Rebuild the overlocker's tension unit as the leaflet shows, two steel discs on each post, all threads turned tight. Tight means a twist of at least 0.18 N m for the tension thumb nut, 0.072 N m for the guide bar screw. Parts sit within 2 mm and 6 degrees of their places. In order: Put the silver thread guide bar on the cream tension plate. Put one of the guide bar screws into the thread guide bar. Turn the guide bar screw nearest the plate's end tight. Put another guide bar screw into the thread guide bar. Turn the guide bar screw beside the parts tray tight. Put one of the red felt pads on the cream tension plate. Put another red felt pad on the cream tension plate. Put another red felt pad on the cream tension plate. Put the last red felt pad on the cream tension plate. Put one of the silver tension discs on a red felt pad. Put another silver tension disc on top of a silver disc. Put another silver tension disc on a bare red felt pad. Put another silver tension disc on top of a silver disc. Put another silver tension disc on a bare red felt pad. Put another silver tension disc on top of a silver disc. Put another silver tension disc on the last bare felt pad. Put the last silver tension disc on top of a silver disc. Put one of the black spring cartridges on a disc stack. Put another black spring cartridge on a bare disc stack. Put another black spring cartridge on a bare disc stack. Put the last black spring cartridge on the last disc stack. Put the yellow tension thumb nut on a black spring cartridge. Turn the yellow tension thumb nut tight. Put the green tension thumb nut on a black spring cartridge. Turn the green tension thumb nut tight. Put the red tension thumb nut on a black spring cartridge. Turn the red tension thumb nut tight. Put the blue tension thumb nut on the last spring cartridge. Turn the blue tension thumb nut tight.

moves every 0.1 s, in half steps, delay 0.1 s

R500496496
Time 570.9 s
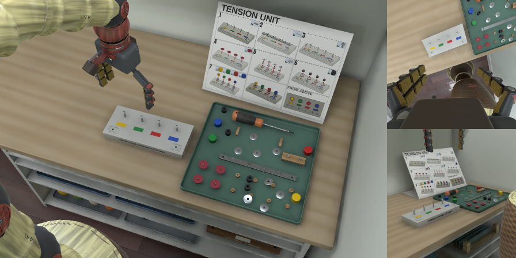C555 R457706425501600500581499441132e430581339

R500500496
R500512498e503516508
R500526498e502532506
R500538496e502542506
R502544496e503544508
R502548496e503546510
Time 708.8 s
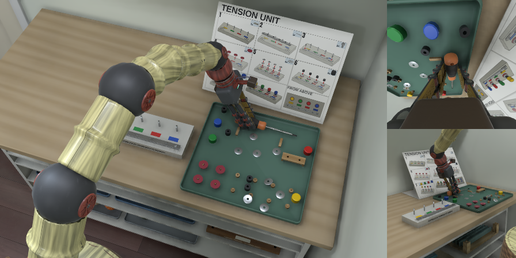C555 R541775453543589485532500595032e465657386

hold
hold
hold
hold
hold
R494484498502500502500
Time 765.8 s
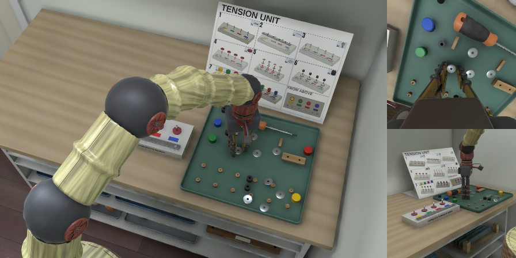C555 R532777428500600500599500515024e473645366

R498494498
R498484498
R496470498
R482458503
R463452509
R437456519
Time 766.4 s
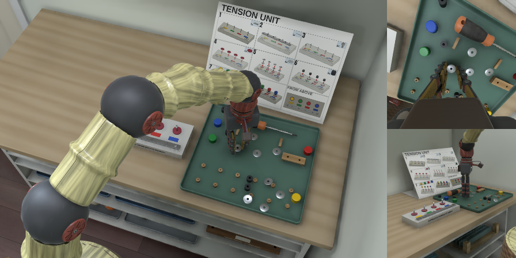C555 R530772428500600500599500515024e470642364

R418466526
R406472529
R404476531
R404480531
R404486529
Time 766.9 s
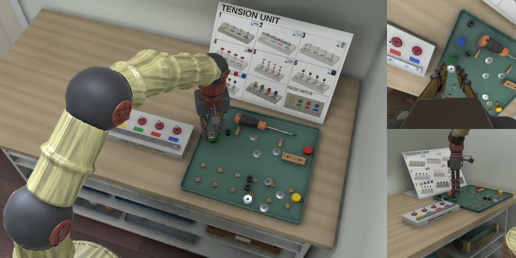C555 R508764435501600500599499515024e457635363

R404490529
R404492529
R404492529
R404494529
R404496529
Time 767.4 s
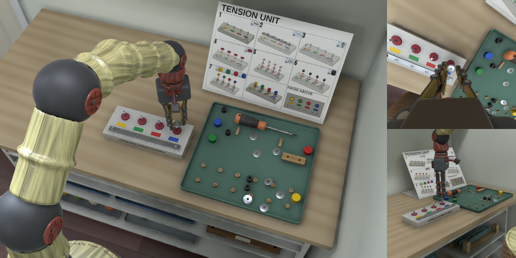C555 R482761444501600500599499515024e445632365

R404498529
R408496529
R412496528
R422496524
R433498519
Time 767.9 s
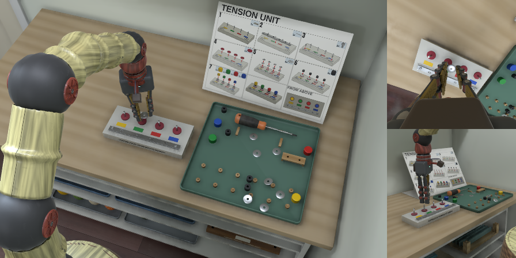C555 R456761453501600500599499515024e435632368

R447500516
R459502513
R473504508500500502500
R482504503
R492502499
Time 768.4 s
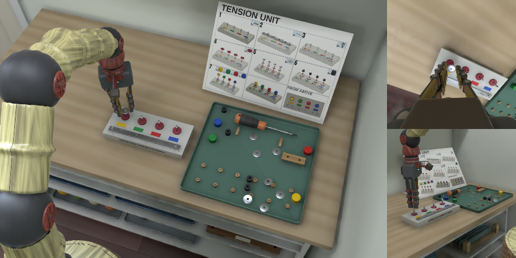C555 R442763458501600500599499515024e430633371

hold
hold
hold
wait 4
R502496496
hold
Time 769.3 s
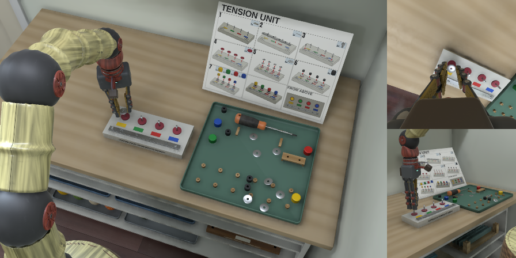C555 R441763458500600500599500515024e429633372

hold
R500496498
hold
R500498500
R500502500
R500506500
R500508498
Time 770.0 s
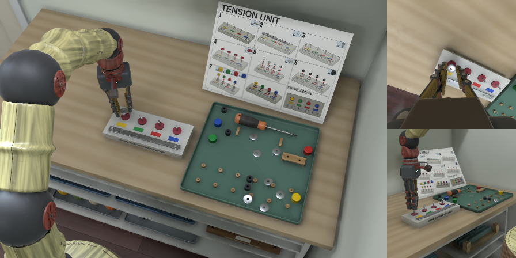C555 R441764458500600500599500515024e429634372

R500508496
R500506496
R502502498
R504500498
R502498500
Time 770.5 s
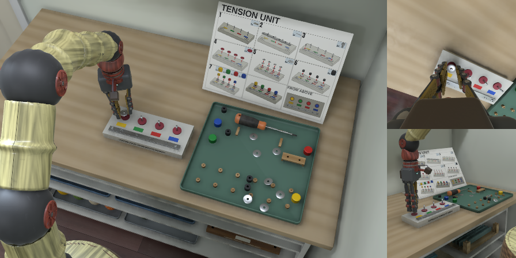C555 R441766458500600500599500516024e429635373

hold
R500496496
R500498494
hold
R500500498
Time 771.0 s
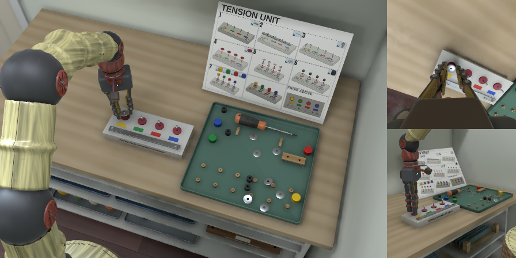C555 R441767458500600500599500516024e430635373

R500504498
R500506498
R500506498
R500508498
R502508496
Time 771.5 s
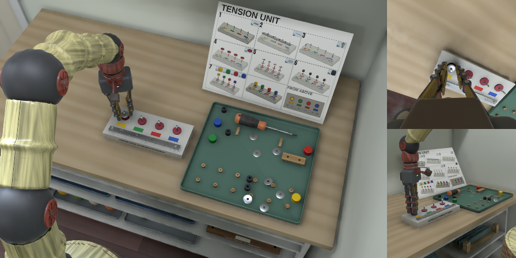C555 R441769458500600500599500516024e430636374

R502504496
R500500498
R500498498
hold
hold
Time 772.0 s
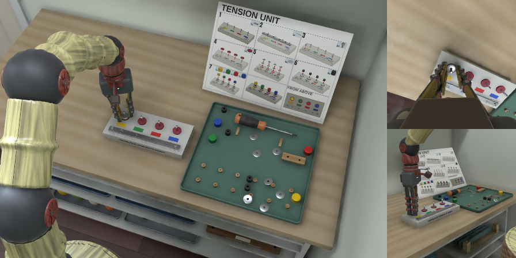C555 R441770458500600500599500516024e430636375

R500498496500500500510
hold
hold
hold
hold
hold
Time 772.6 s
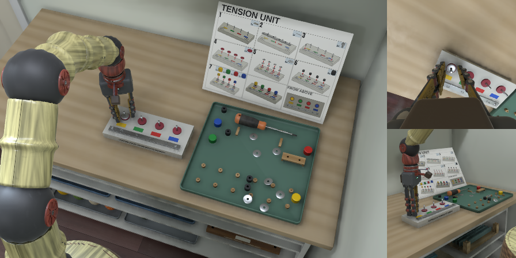C555 R441771458500600500599500516034e430636375

R502490498
R502470498
R508452497
R531448492
R561458488500502500503
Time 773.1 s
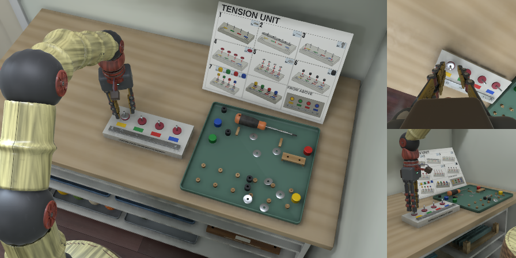C555 R442764458501600500599499516034e430634373

R587476484
R603492483500502500500
R609498480500502500500
R609496480500502500500
R609496480500502498500
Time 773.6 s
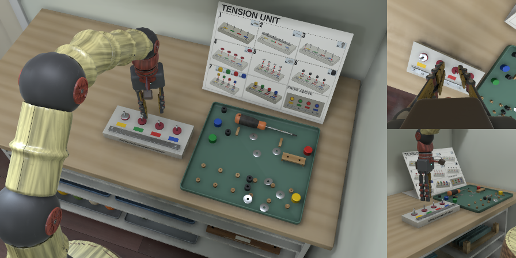C555 R468760454499600500599501514037e439633370

R609496480500504498500
R609496480
R609496480500502498500
R609498480
R609498480500502498500
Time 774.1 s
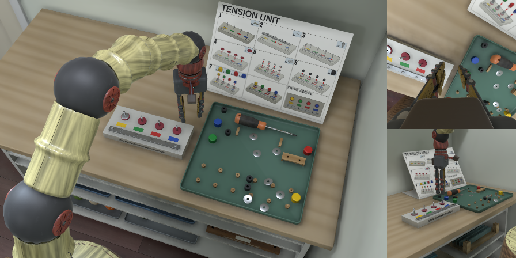C555 R498760449499600500599501511037e453636369

R609496480
R607496480502502498500
R605498480502504498500
R603498481
R591502483500502496500
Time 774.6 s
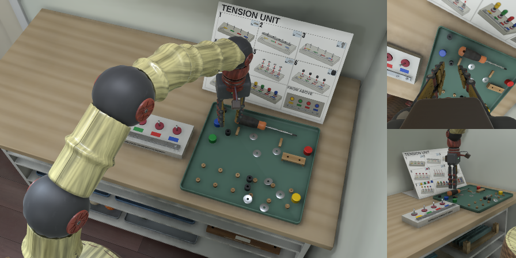C555 R528760444499600500600501509037e467642370

R577510484
R557518490500502498500
R537524491
R518524495
R506516498
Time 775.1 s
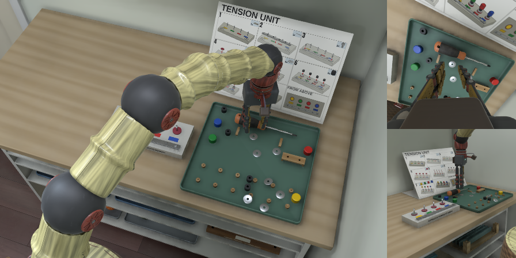C555 R544766441500600500600500508037e478650372

R498508498
R498500498
hold
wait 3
R498498498
hold
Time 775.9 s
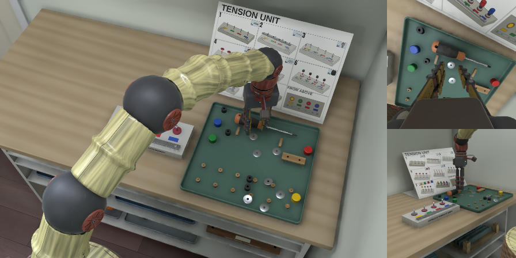C555 R545768441500600500600500508037e479651372

R498496498
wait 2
R498500498
R498514496
R500528494
R500532494
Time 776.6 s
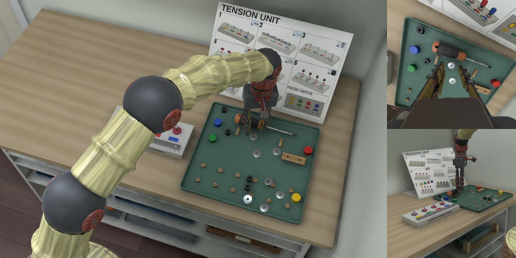C555 R544769441500600500600500508037e479652372

R500528496
R500520496
R498514496
hold
hold
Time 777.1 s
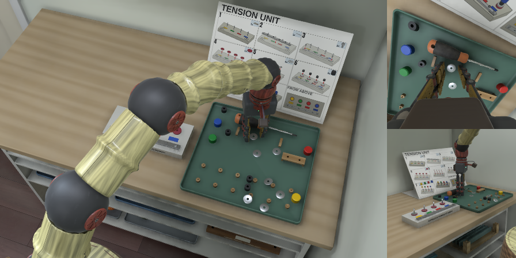C555 R544777440500600500600500508037e480655374

hold
hold
R500498498
R500500498
R500502498
R500502498
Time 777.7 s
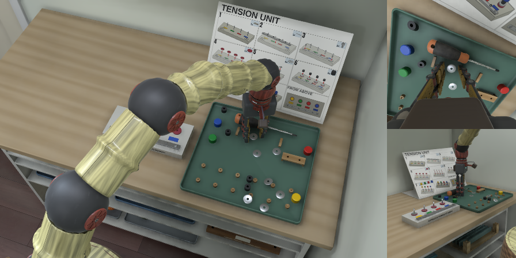C555 R544777440500600500600500508037e481655374

R500504498
R500496498
hold
hold
R498498498
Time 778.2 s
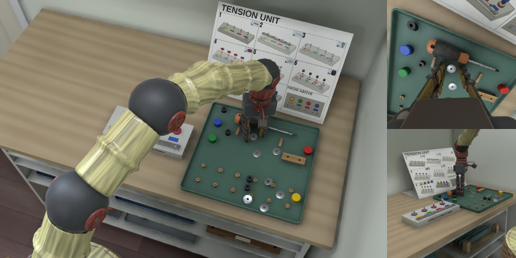C555 R545777440500600500600500508037e481655374

hold
hold
hold
R498500498500500500490
R498500498500500500490
R498500498500500500490
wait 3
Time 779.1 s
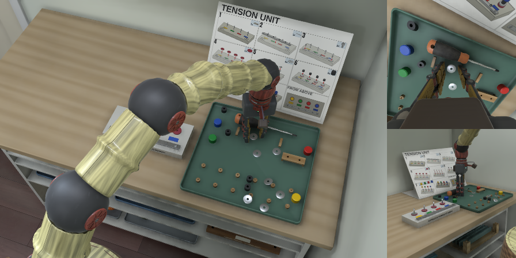C555 R544777440500600500600500508034e481655374

R500500498500500500493
R500500498
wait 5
R500504498
R500506498
hold
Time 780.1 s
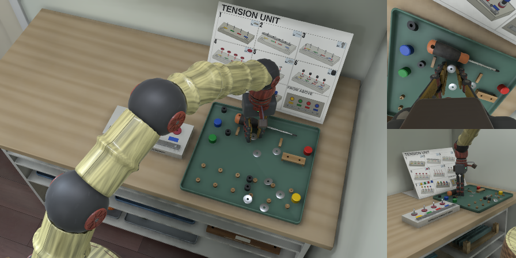C555 R544777441500600500600500508024e481655374

hold
R500504498
R500502498
R500500498
hold
R500498498
R500496498
R500484498
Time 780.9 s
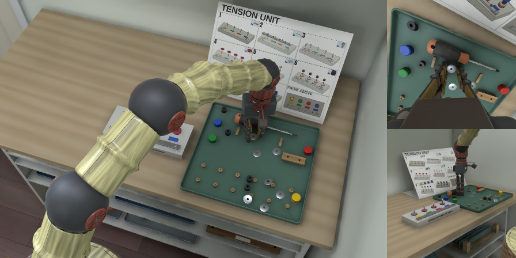C555 R544777441500600499600500508024e481655374

R498470498
R492450499
R478440500
R446448506
R417470512
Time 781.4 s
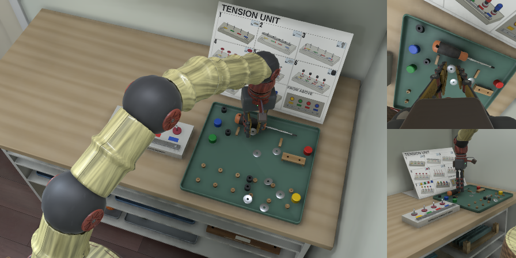C555 R542769441501600500600499508024e477650372

R401482517
R399484515
R399484515500500502500
R399486515
R399490513
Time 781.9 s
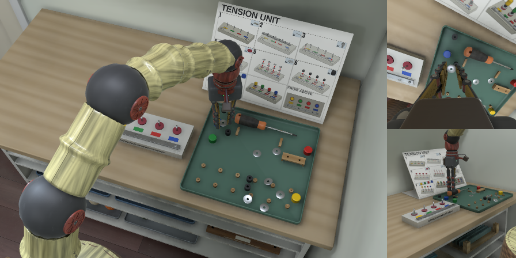C555 R517763445501600500600499508024e463641370

R399490513
R399492515
R399494513
R399496513
R401494515
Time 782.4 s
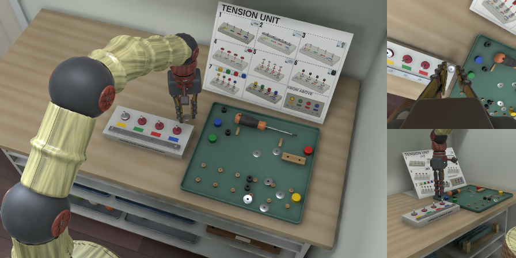C555 R489762450501600500600499508024e449635369

R399496515
R401496515
R403496513
R409496513
R419496512
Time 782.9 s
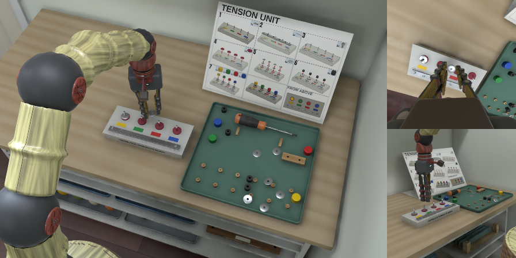C555 R461761455501600500600499508024e437633370

R430498509
R442500506
R456502505
R470504502
R482504499
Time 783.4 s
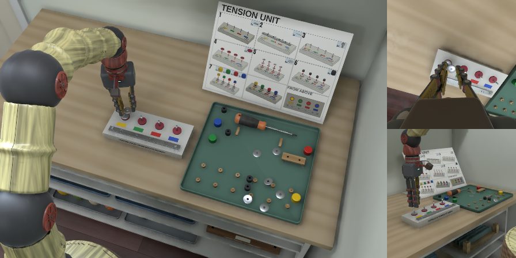C555 R443762458501600500600499508024e430633371

R492502499
hold
hold
hold
hold
hold
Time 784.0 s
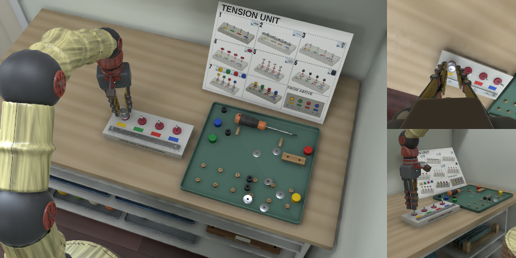C555 R441763458500600500600500508024e429633372

R502496496
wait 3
R502496498
R502498498
R502502498
R500506498
R500508498
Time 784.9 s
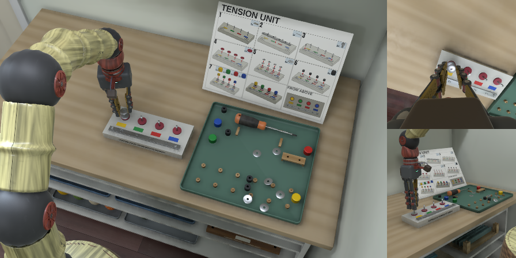C555 R441764458500600500600500508024e429634372

R498508496
R498506496
R502502498
R506500498
R504498500
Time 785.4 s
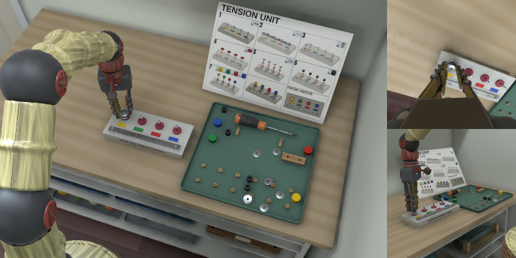C555 R441766458500600500600500508024e430635373

R500498498
R500498496
R500496494
hold
R502498496
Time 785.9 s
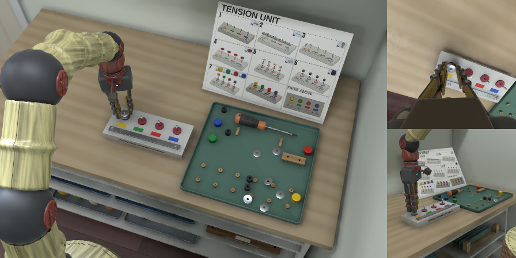C555 R441767458500600500600500508024e430635373

R502504498
R502508498
R502510496
R500508496
R500504496
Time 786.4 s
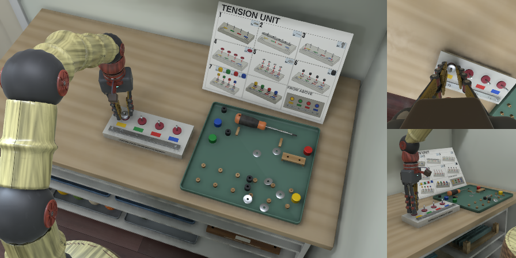C555 R441769458500600500600500508024e430636374

R500502498
hold
hold
hold
R502496496500500500508
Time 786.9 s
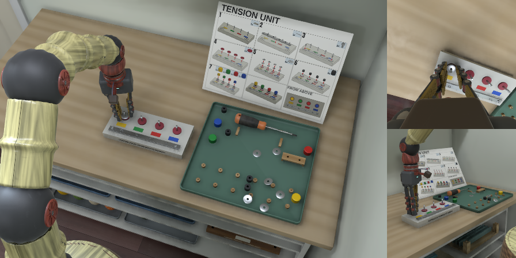C555 R441770458500600500600500508024e430636375

hold
hold
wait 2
R500496498
hold
hold
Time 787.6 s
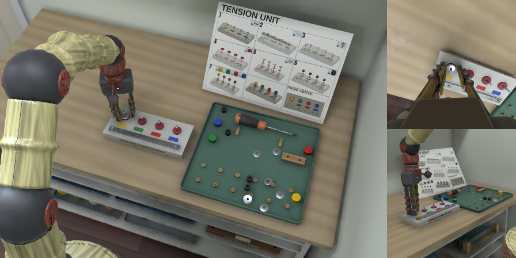C555 R441770458500600500600500508032e430636375

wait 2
R500496498500500500503
R500496498500500500503
R500488496500500500503
R502466496502500500503
R514452493502500500503
R539452485
